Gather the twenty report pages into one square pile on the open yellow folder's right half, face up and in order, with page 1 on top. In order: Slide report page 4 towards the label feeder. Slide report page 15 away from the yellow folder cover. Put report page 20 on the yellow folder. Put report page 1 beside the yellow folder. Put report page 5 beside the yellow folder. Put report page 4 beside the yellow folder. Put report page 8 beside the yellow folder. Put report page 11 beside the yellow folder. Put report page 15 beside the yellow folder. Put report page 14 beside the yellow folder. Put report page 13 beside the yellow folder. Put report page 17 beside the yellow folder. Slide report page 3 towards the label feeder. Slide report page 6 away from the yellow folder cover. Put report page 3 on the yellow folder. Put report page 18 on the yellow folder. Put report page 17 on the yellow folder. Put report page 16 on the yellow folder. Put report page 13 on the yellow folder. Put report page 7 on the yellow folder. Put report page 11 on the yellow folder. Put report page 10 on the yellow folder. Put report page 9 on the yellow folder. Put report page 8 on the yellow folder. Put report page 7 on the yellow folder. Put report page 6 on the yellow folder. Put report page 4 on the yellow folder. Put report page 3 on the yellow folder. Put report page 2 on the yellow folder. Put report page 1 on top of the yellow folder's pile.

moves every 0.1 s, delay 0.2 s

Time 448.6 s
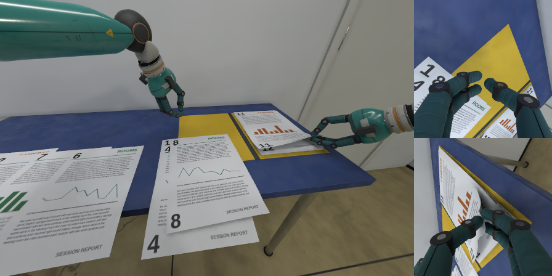C535 R589565345455567559540574446000t500492646i512505648m488504648e623466265 L475552366522591536548458577003t500511645i512490647m488491647e417496286 E500535

R501500499t500497499i500505499m500505499
R500500500t500493499i500509499m500509499
Rt500493499i500510499m500510499
Rt500495500i500507500m500507500
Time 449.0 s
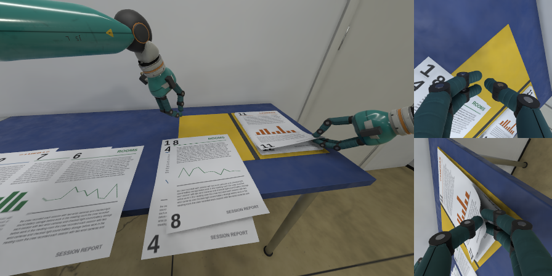C535 R590565344455567559540574446000t500490646i512506647m488507647e624467264 L474551366522591536548458577003t500511645i512490647m488491647e417496286 E500535

Rm500503500
hold
R502500498
R511499486501500500500
R520496473501499501500t500497500i500502500m500503500
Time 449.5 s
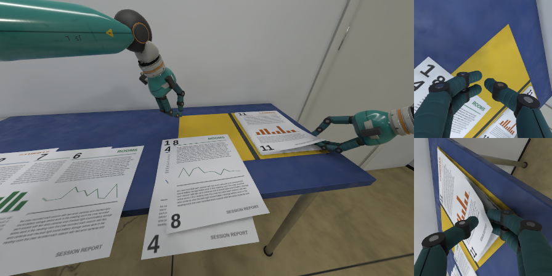C535 R590565344455567559540574446013t500485645i512515647m488514646e624467264 L474551366522591536548458577003t500511645i512490647m488491647e417496286 E500535

R524489469503498503500
R522481471505496504500t500498500i500502500m500502500
R520476473507494505500
R518474476508493507500
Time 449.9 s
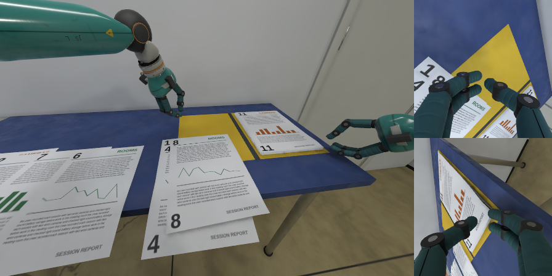C535 R597563335453564560539576449017t500483645i512516647m488516646e630464255 L475551366522591536548458577003t500511645i512490647m488491647e417496286 E500535

R511484485505496505500
hold
hold
hold
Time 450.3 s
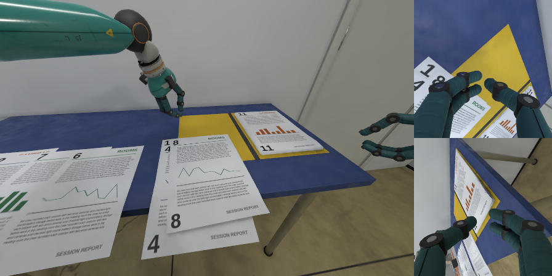C535 R604553325444555562536584459018t500482645i512517647m488517646e635460245 L474551366522591536548458577003t500511645i512490647m488491647e417496286 E500535

hold
B499502500
B497504499
R499499500 B496507498
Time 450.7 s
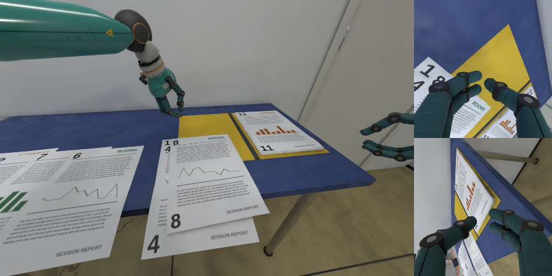C535 R604553325444554562536584459018t500482645i512517647m488517646e635460245 L474552366522591536548458577003t500511645i512490647m488491647e417496286 E500535

B494510497
B493512496
B491514496
B489517495
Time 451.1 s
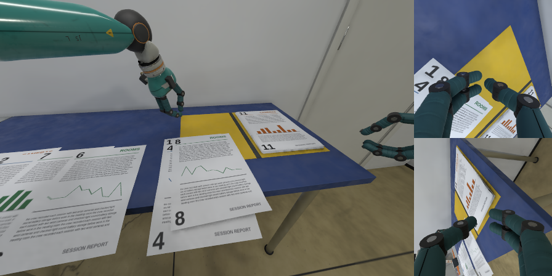C535 R604553325444554562536584459018t500482645i512517647m488517646e635460245 L474551366522591536548458577003t500511645i512490647m488491647e417496286 E500535

B488520494
B487522493
B485524493
B484527492
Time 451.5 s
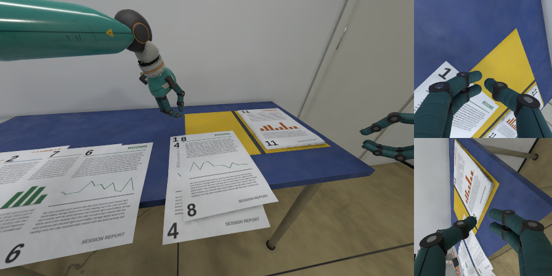C535 R604553325444554562536584459018t500482645i512517647m488517646e634460245 L474551366522591536548458577003t500511645i512490647m488491647e417496286 E500535

B483529492
B482530491
B481532491
B480533490
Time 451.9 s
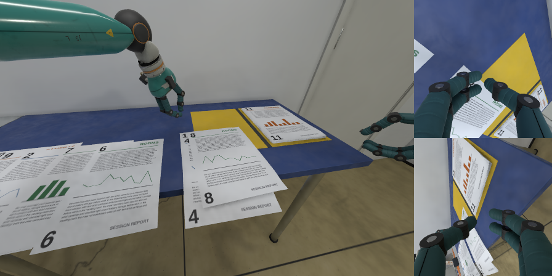C535 R604553325444554562536584459018t500482645i512517647m488517646e635460245 L474551366522591536548458577003t500511645i512490647m488491647e417496286 E500535

B479535490
B478536489
B478537489
B477538489
